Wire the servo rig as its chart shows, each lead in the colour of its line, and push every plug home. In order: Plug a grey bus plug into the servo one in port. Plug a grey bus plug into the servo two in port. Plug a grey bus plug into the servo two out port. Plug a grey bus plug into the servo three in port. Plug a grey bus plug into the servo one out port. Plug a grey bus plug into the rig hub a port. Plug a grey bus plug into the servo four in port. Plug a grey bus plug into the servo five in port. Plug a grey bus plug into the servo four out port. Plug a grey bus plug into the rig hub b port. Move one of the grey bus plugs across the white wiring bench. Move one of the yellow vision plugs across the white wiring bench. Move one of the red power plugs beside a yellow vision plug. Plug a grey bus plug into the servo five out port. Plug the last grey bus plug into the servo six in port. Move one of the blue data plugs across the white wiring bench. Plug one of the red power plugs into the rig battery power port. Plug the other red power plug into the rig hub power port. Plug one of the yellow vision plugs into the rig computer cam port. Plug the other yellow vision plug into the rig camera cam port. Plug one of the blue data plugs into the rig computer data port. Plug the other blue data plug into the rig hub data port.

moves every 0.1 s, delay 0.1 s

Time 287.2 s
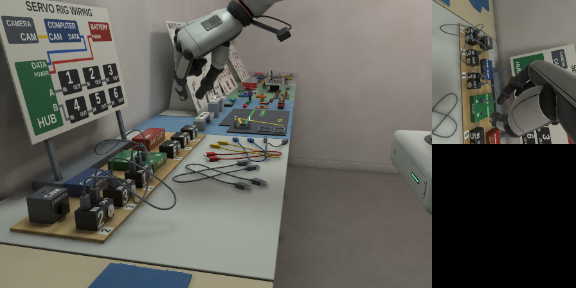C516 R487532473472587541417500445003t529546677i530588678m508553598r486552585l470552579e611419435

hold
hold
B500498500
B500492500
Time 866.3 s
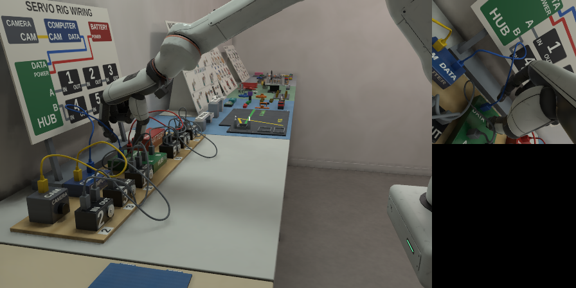C516 R443557484489593536402484511019t531534679i531596679m508553598r486552585l470552579e578465436

R509456499499499499500t503500500i499501499
R521462496
R532467494499499499500
R541473491
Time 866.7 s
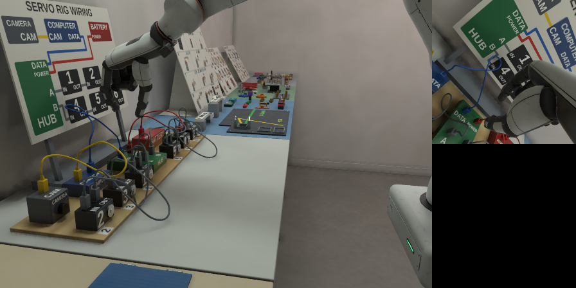C516 R449539483489593535402484510019t535534680i530597678m508553598r486552585l470552579e589458434

R546478489499500498500
R548481489
R548481489
R546482489499501499500
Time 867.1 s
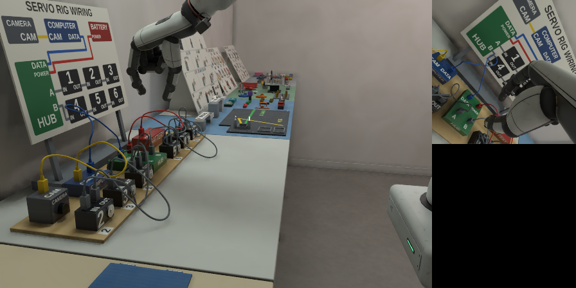C516 R466530479489593535402485509020t535534680i530597678m508553598r486552585l470552579e604452430

R543483490500501500500
R535487492
R524491495
R512496498
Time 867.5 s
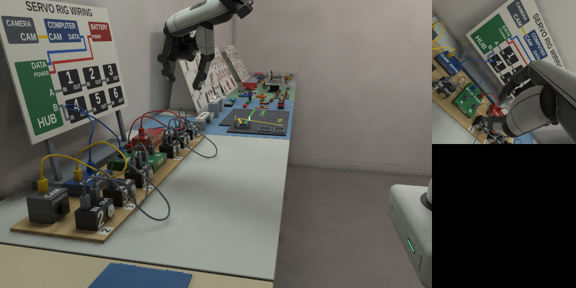C516 R485523474487593535402483509020t535534680i530597678m508553598r486552585l470552579e625448424

hold
R501501500
hold
R501500500500500500500
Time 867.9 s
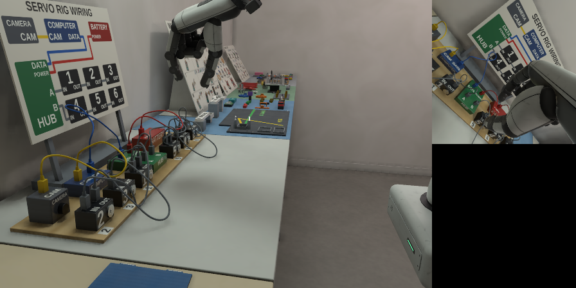C516 R487522474489593535402484510020t535534680i530597678m508553598r486552585l470552579e625448424

hold
hold
hold
hold
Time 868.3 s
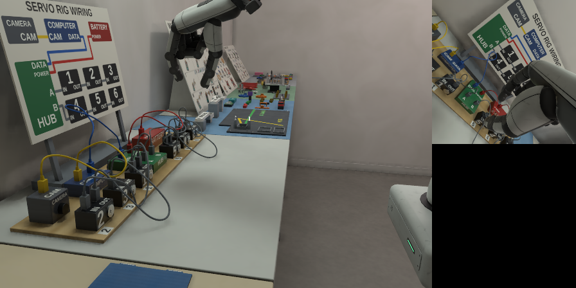C516 R487522474489593535402484510020t535534680i530597678m508553598r486552585l470552579e625448424

hold
hold
hold
hold
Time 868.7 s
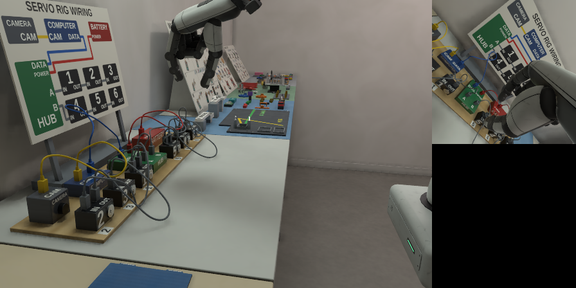C516 R487522474489593535402484510020t535534680i530597678m508553598r486552585l470552579e625448424

done
